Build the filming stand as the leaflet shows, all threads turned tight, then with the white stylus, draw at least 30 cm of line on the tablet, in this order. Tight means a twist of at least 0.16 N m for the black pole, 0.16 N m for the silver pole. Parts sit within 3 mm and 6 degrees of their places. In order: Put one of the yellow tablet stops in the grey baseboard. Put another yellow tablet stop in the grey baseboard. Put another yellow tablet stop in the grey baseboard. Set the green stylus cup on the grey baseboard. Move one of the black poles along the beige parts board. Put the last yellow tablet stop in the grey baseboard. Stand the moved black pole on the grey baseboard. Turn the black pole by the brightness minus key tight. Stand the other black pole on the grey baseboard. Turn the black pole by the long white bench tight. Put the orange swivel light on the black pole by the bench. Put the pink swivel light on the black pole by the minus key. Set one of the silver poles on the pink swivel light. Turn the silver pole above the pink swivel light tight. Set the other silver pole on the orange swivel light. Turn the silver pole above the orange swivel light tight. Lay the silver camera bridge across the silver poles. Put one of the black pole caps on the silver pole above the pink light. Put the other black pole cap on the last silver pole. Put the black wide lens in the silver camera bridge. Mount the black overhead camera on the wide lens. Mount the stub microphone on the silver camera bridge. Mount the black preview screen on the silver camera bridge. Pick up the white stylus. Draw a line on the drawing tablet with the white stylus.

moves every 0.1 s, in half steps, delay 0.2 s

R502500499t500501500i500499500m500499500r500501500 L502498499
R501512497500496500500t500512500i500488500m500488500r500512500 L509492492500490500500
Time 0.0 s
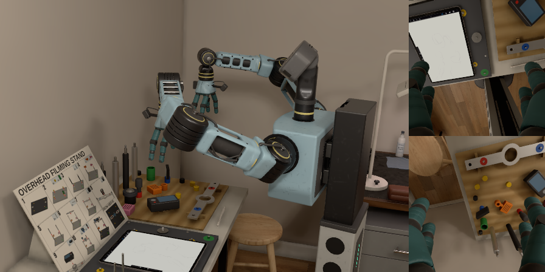C517 R507623725500600500454500411112t519434631i519566631m481566631r481434631e583581732 L477630625500600500546500589112t519566631i519434631m481434631r481566631e494589551

R498534494500490500500 L519482481500476500500
R495564489500472500500t500511500i500489500m500489500r500511500 L532468468500452500500
R492594484500450500500t500510499i500490499m500490499r500510499 L540458458500426500500
R488616481500428500500t500511500i500490500m500490500r500510500 L545452452500404500500
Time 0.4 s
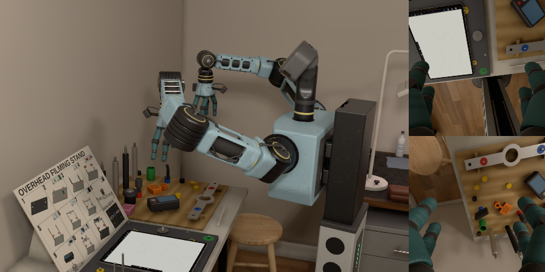C517 R507627725500600500457500409095t519445631i519556632m481556632r481444632e582582733 L479628623500600500538500592112t519566631i519434631m481434631r481566631e494589550

R487628480500416500500t500511500i500489500m500489500r500511500 L549450450500392500500e534482460
R486634478498410501500t500512500i500489500m500489500r500511500 L548446448499386498500e536480463
R486636478499410503500t500512500i500489500m500489500r500511500 L545440448499384498500e535480466
R486636478499408503500t500512500i500489500m500489500r500511500 L543440449499388498500e533484470
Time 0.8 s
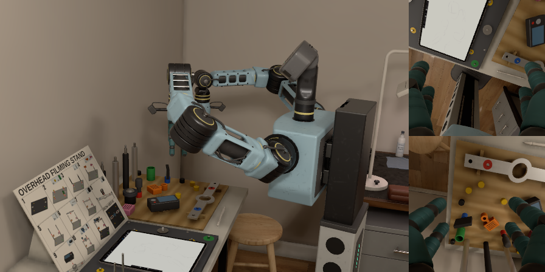C517 R504647722501600500499500400071t519457631i519545631m481545631r481455631e580589736 L486620615499600501482499598112t519566631i519434631m481434631r481566631e499587543

R486636478501408502500t500505500i500489500m500489500r500511500 L543446451499392498500e531488471
R486632478501410502500t500505500i500495500m500495500r500505500 L541458457499410498500e527492476
R486626478501416502500t500503500i500495500m500495500r500505500 L540472465499432498500
R488608481498432501500t500506499i500493499m500493499r500507499 L531484478499460498500
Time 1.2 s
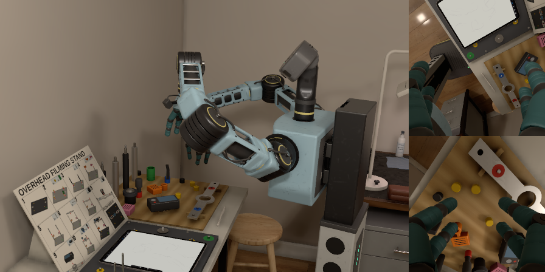C517 R502668719501600500546500411049t519469631i519534632m481534632r481466632e575599737 L493611607499600501430499572112t519566631i519434631m481434631r481566631e505584536

R491584487498454501500t500516495i500476493m500476493r500524493 L519492488499480498500
R496552493499476503500t500506499i500491498m500491498r500509498
R498526497t500496501i500504501m500504501r500496501
R502508499501498502500i500511503m500511503r500489503
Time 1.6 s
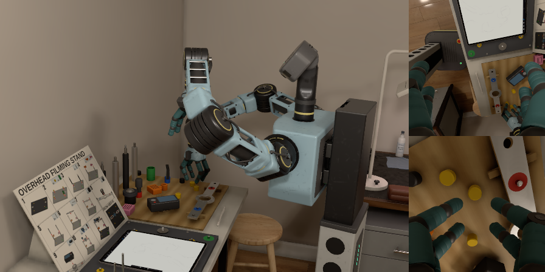C517 R499690715501600499580499440024t519479629i519520629m481520629r481480629e569608736 L498608602500600500411500546112t519566631i519434631m481434631r481566631e508584533

hold
hold
hold
hold
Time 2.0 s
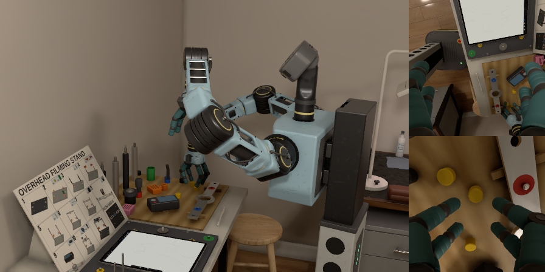C517 R499692715500600500581500442039t519472631i519527631m481527631r481473631e568610735 L498608602500600500411500546112t519566631i519434631m481434631r481566631e508584533

L504498500
R503496501
hold
L504498500
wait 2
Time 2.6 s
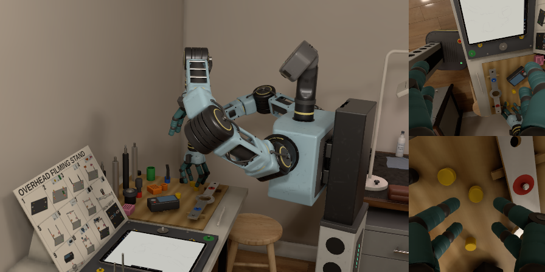C517 R499691715500600500581500442039t519472631i519528631m481528631r481472631e568610735 L498608602500600500411500546112t519566631i519434631m481434631r481566631e508584533

R502502499
R500518500
R500534500
R501538502
R501530502
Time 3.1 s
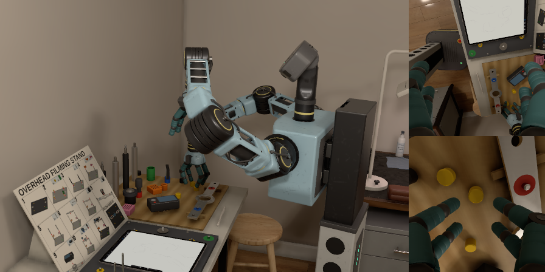C517 R499693715500600500581500442039t519472631i519528631m481528631r481472631e568610735 L498607602500600500411500546112t519566631i519434631m481434631r481566631e508584533

R503516501
R502506499
hold
hold
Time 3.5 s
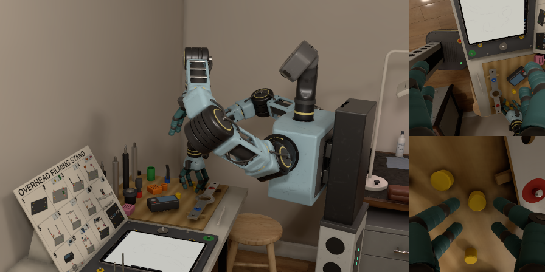C517 R499698715500600500581500442039t519472631i519528631m481528631r481472631e567613735 L498607602500600500411500546112t519566631i519434631m481434631r481566631e508584533

R503500501
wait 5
R503502501t500512500i500488500m500488500r500512500
hold
Rt500512500i500487500m500487500r500513500
Rt500506498i500490497m500490497r500510497
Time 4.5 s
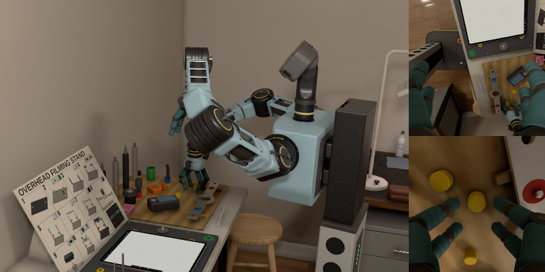C517 R499698715500600500581500442036t519474631i519526631m481526631r481474631e567613735 L498607602500600500411500546112t519566631i519434631m481434631r481566631e508584533

Rt500519490i500470484m500471484r500529484
Rt500532479i500454463m500457465r500543465
Rt500535476i500452457m500460463r500540463
R503496498t500534477i500451456m500463466r500537466
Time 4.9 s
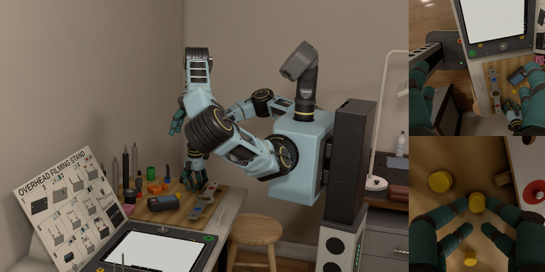C517 R499699716500600500581500442016t519484630i519516631m481509628r481491628e567613735 L498607602500600500411500546112t519566631i519434631m481434631r481566631e508584533

R505484492500496500500t500535476i500450452m500462463r500538463e502486499
R508468483500492500500i500449449m500462461r500538461
R514458455500482500500i500449450
R524454426500474500500
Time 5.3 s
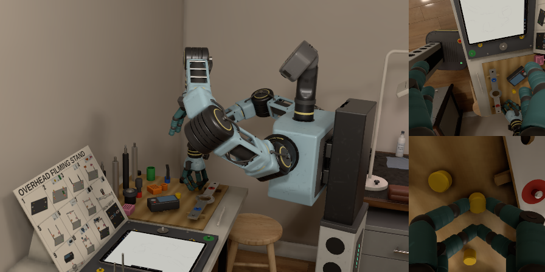C517 R499698715500600500582500442014t519486629i519516631m481504626r481496626e567613735 L498607602500600500411500546112t519566631i519434631m481434631r481566631e508584533

R530460402500466500500
R535468395500462500500
R529478408499468498500
R522486431499478498500
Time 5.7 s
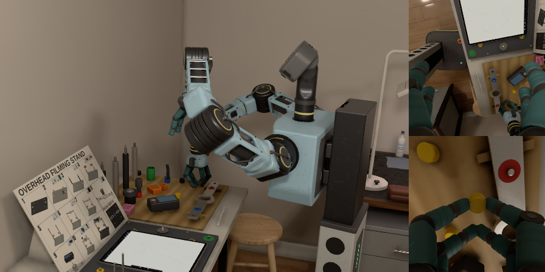C517 R502691704500600500589501454014t519486629i519516631m481504626r481496626e567608734 L498607602500600500411500546112t519566631i519434631m481434631r481566631e508584533

R513494461
hold
hold
Rm500462462r500538462
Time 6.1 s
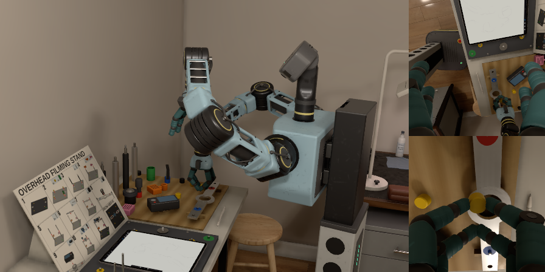C517 R506688692500600501595500468014t519486629i519516631m481504626r481496626e564606732 L498607602500600500411500546112t519566631i519434631m481434631r481566631e508584533

hold
R503498501
R503490501e499488498 L502492499e500490500
R503476501e499474498 L503478501e500476500
R503460501e499458498 L503460501e500460500
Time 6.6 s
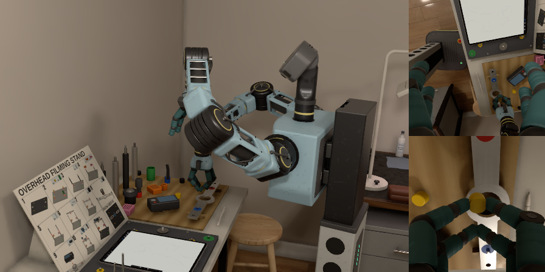C517 R506688690500600500595500468014t519486629i519516631m481504626r481496626e564606732 L498607602500600500411500546112t519566631i519434631m481434631r481566631e508584533

R503446501e500450500 L504446500e499448503
R503434501e503444501 L504434500e500442504
R502438499e501446502 L503436501e499444506
R502444499e500448500 L503444501e498446504
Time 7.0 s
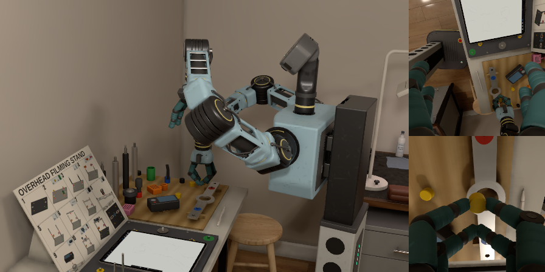C517 R506680691500600500595500468014t519486629i519516631m481504626r481496626e564599732 L498600602500600500411500546112t519566631i519434631m481434631r481566631e508578533

R502446499t500534477e499448498 L503446501e498446501
R503446501e500446500 L502446499e498446501
R503446501e500446500 L503446501e498446501
R503446501e500448500 L503446501e498446501
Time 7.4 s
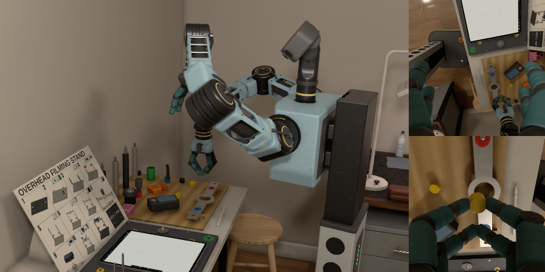C517 R506670690500600500595500468014t519486629i519516631m481504626r481496626e565590732 L498590602500600500411500546112t519566631i519434631m481434631r481566631e508568533

R502446499e499448498 L503446501e500446500
R502452499e497452499 L503452501e500450500
R502466499e496458498 L504466500e499458498
R503482501 L504482500
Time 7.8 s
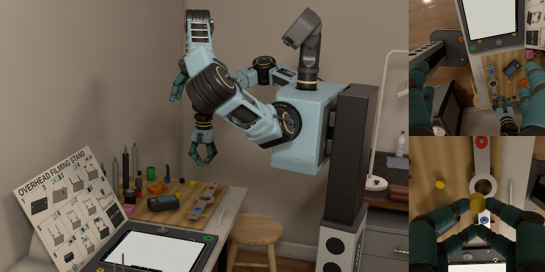C517 R506661690500600500595500468014t519486629i519516631m481504626r481496626e565580732 L498581602500600500411500546112t519566631i519434631m481434631r481566631e508559533

Ri500450448
hold
hold
hold
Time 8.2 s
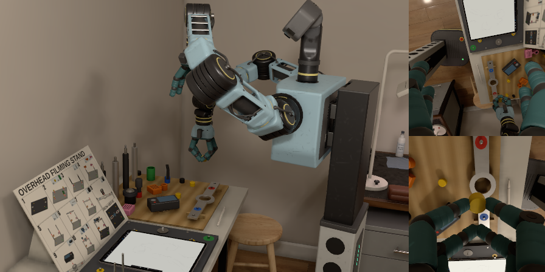C517 R506658690500600500595500468014t519486629i519516631m481504626r481496626e564575732 L498578602500600500411500546112t519566631i519434631m481434631r481566631e508554533

hold
B501503503
B504511510
B507522519
B511533528
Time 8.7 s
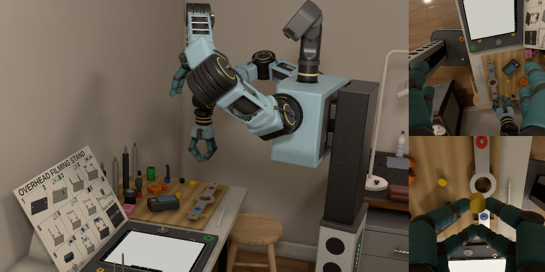C517 R505658690500600500595500469014t519486629i519516631m481504626r481496626e564575731 L498577601500600500411500545112t519566631i519434631m481434631r481566631e508554532

B513543536
B515550543
L500500493 B517556548
B518559551
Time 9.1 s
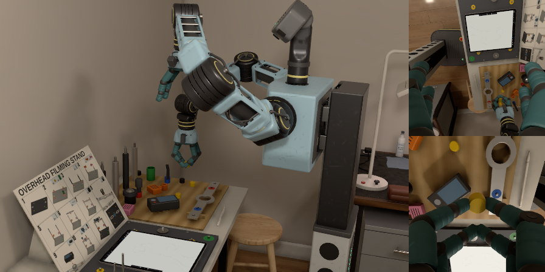C517 R488658670500600500597500477014t519486629i519516631m481504626r481496626e545575719 L488577581500600500407500537112t519566631i519434631m481434631r481566631e506554516

B518560552
B517559551
B516556548
B515550544
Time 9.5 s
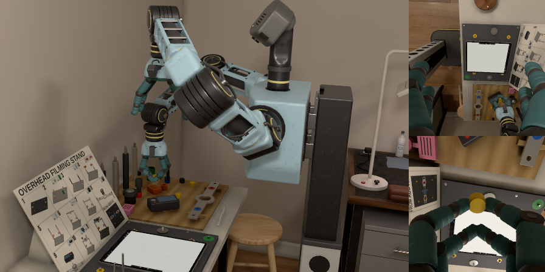C517 R463658633500600500600500493014t519486629i519516631m481504626r481496626e513575691 L477578545500600500403500523112t519566631i519434631m481434631r481566631e504554485

B513543538
B511534530
R503500508498500501500 B508524520
Rt500534478i500450447 B504513511
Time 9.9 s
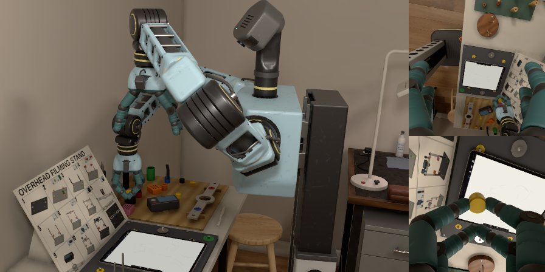C517 R448658600500600501600500505014t519486629i519516631m481504626r481496626e489575663 L473578514500600501401500510112t519566631i519434631m481434631r481566631e508554457

hold
hold
hold
hold
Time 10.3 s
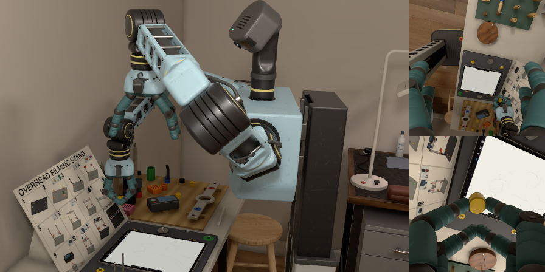C517 R445658593500600500600500508014t519486629i519516631m481504626r481496626e483575654 L473577508500600500400500507112t519566631i519434631m481434631r481566631e509553449

hold
hold
R503498501
hold
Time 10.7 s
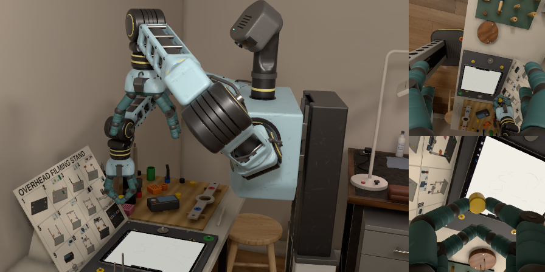C517 R445658593500600500600500508014t519486629i519516631m481504626r481496626e482575654 L472578508500600500400500507112t519566631i519434631m481434631r481566631e509554449

hold
hold
hold
hold
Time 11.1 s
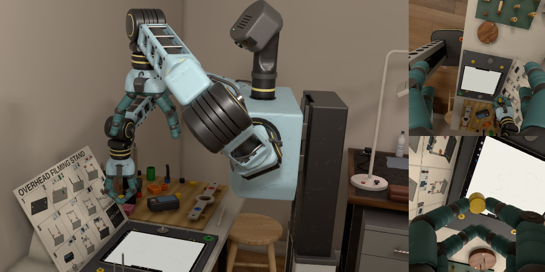C517 R445658593500600500600500508014t519486629i519516631m481504626r481496626e482575654 L473577508500600500400500507112t519566631i519434631m481434631r481566631e509554449

R517510482
R535524461
R558542435501500497500
R573554413
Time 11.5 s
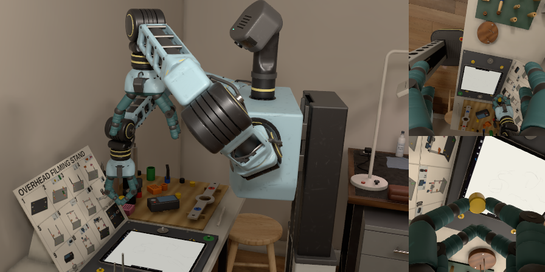C517 R445658592500600500600500508014t519486629i519516631m481504626r481496626e482575653 L472577508500600500400500507112t519566631i519434631m481434631r481566631e509554449

R585562399502500496500
R590564393502500496500
R592566391t500534479i500450446
R593566393500500496500
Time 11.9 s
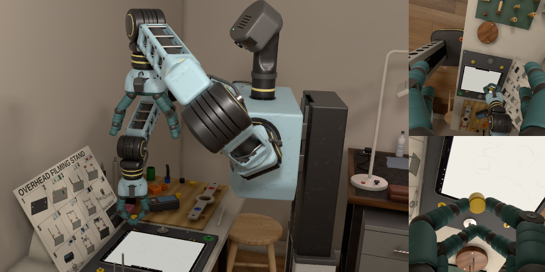C517 R458668576502600501600498508014t519486629i519516631m481504626r481496626e477579643 L473577508500600500400500507112t519566631i519434631m481434631r481566631e509554449

R591564394500500496500
R586560400500500496500
R572550419i500451448m500463463r500537463
R552536441499500498500e508530431
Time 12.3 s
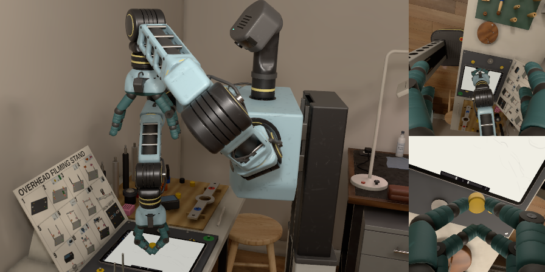C517 R474680557505600503600495508014t519485629i519515630m481504626r481496626e473587625 L473577508500600500400500507112t519566631i519434631m481434631r481566631e509554449

R530520469t499534479i500451449m500463464r500537464
R516508488
hold
hold
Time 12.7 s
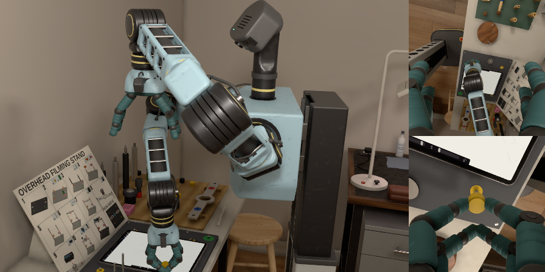C517 R482686547506600503600494508014t519485629i519515630m481504626r481496626e474593612 L473577508500600500400500507112t519566631i519434631m481434631r481566631e509554449

hold
R501518502501500502500
R502536503503500505500
R502544503
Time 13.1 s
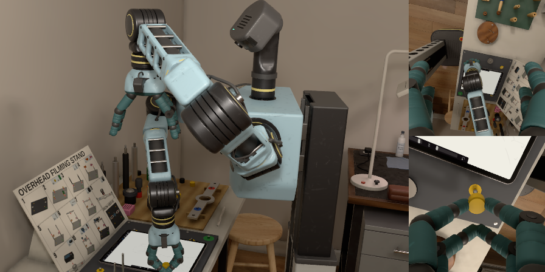C517 R482686546506600503600494508014t518485629i519515630m481504626r481496626e474593611 L473577508500600500400500507112t519566631i519434631m481434631r481566631e509554449

R502538503
R503530501
R501528502e504528500
R501526502e505534504
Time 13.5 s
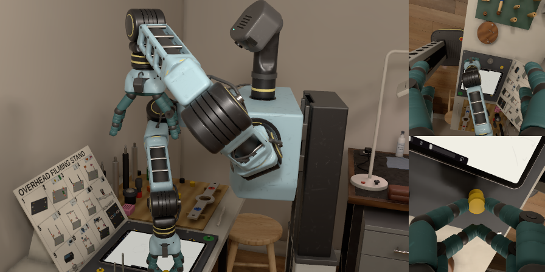C517 R482694547504600504600496508014t518485629i519515630m481504626r481496626e475597609 L473577508500600500400500507112t519566631i519434631m481434631r481566631e509554449

R501526502e506534506
R501526502e507530503
R501528502
R501528502t501536475i500451454
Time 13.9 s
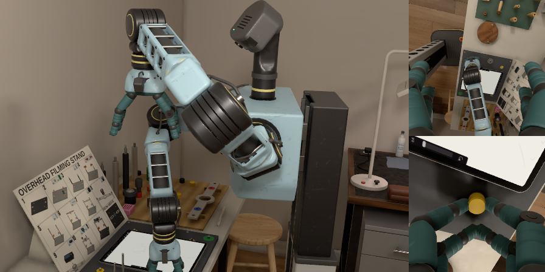C517 R482697547504600504600496508013t518485629i519515630m481504626r481496626e476602609 L473577508500600500400500507112t519566631i519434631m481434631r481566631e509554449

R499524503t501537474i500451453m500462462r500538462
R499512503t501537473i500450451m500461460r500539460
R502500503t500537472i500449448m500460457r500540457
R502494503i500448447
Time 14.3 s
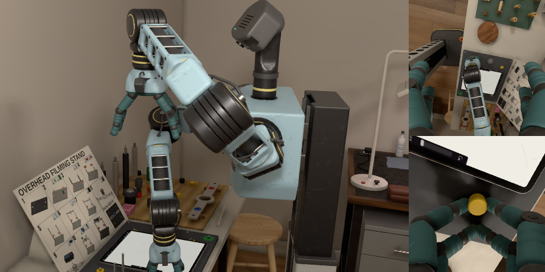C517 R482699546503600505600496508013t519486628i519516630m481504626r481496626e476604608 L473578508500600500400500507112t519566631i519434631m481434631r481566631e509554449

R502490503t500537472i500448446m500460456r500540456
R502490503
hold
hold
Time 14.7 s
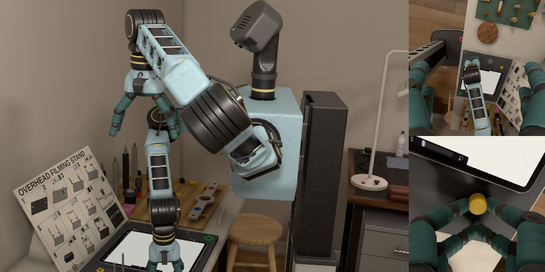C517 R482698546504600504600496508013t519486628i519516630m481504626r481496626e476603609 L472578508500600500400500507112t519566631i519434631m481434631r481566631e509554449

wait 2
Rt500522489i500465479m500475482r500525482
R502490503t499500500i500501500m500499500r500499500
Rt500498500i500502500m500502500r500498500
R502488503t500496500i500504500m500504500r500496500
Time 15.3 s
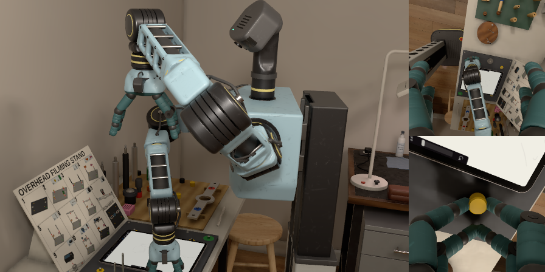C517 R482698546504600503600496508014t519486629i519516630m481505626r481495626e476603610 L472577508500600500400500507112t519566631i519434631m481434631r481566631e509554449

R502482511t500490501i500509500m500514502r500487502
R502474522t500487501i500510500m500517503r500484503
R501470554t500491501i500507500m500516503r500484503
R500468590t500496501m500511503r500489503
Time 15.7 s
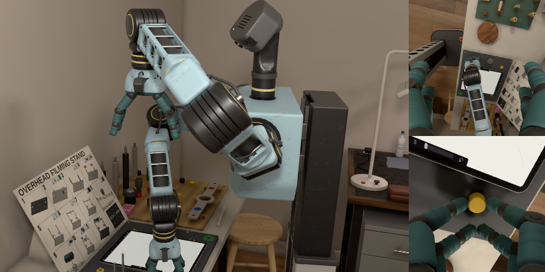C517 R482696547504600504600496508024t519481629i519521631m481510627r481490627e475602611 L473577508500600500400500507112t519566631i519434631m481434631r481566631e509554449

R500470623m500507502r500493502
R502470644498500501500e501446625
R502472653e514444633
R504474654e529450638
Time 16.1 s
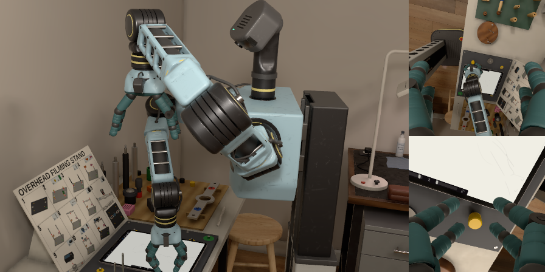C517 R482691560503600503600496508040t519472631i519528631m481525631r481475631e473595623 L472578508500600500400500507112t519566631i519434631m481434631r481566631e509554449

R504478654500500500500m500501500r500499500e553482654
R502480653e585514674
R502484655e616534678
R503484657501500502500e641534662
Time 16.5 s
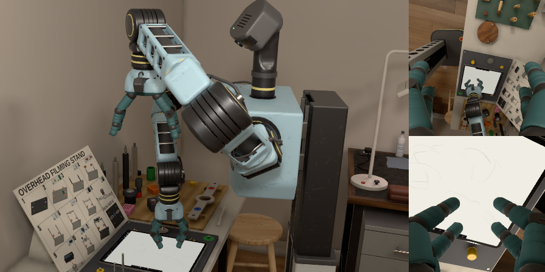C517 R482686586502600502600498508040t519472631i519528631m481527631r481473631e478587648 L473577508500600501400500507112t519566631i519434631m481434631r481566631e509553449

R504488659e659522641
R504488659e665514610
R502490660e663500584
R502492660e655492560
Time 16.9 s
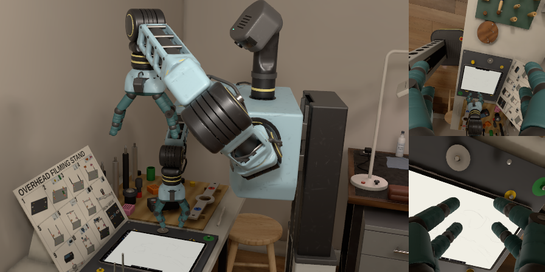C517 R483683613501600501600498508040t519472631i519528631m481528631r481472631e501592677 L473577509500600500400500507112t519566631i519434631m481434631r481566631e509554449

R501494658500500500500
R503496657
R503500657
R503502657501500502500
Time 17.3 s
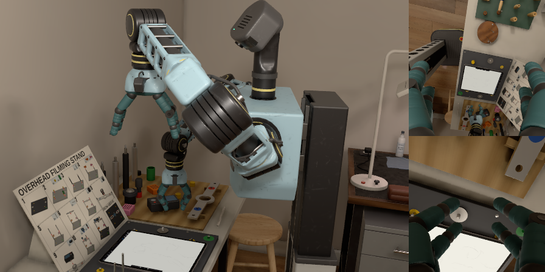C517 R483681640501600501600499508040t519472631i519528631m481528631r481472631e530592689 L473577508500600500400500507112t519566631i519434631m481434631r481566631e509554449

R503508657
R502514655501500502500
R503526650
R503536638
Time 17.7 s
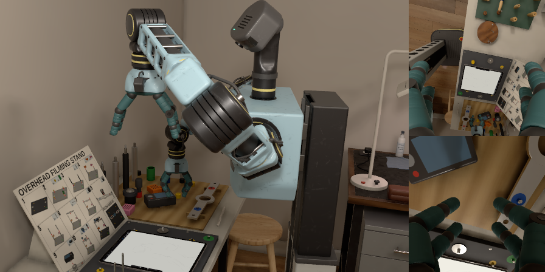C517 R483682667501600499600499508040t519472631i519528631m481528631r481472631e547591690 L473577509500600500400500507112t519566631i519434631m481434631r481566631e509554449

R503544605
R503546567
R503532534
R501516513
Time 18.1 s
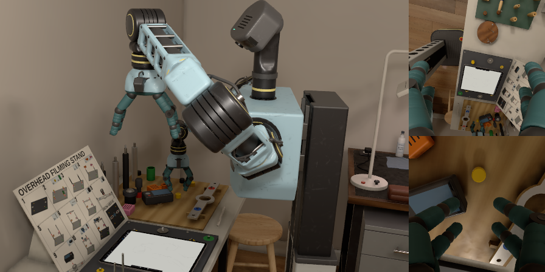C517 R484687691501600499600499508040t519472631i519528631m481528631r481472631e548591690 L473577509500600500400500507112t519566631i519434631m481434631r481566631e509554449

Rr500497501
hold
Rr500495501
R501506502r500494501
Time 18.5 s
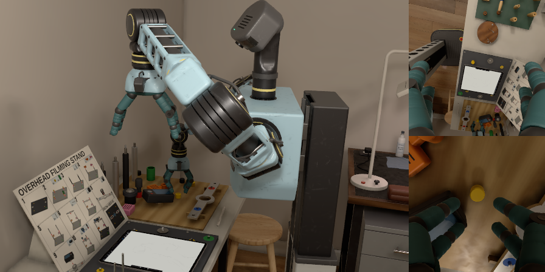C517 R484691695500600500600500508039t519472631i519528631m481528631r481475630e546592690 L473577508500600500400500507112t519566631i519434631m481434631r481566631e509554449

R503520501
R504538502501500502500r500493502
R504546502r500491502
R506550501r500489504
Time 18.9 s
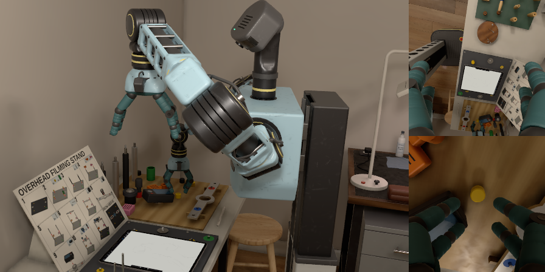C517 R484691695500600500600500508039t519473631i519528631m481528631r481476630e545592690 L473577508500600500400500507112t519566631i519434631m481434631r481566631e509554449

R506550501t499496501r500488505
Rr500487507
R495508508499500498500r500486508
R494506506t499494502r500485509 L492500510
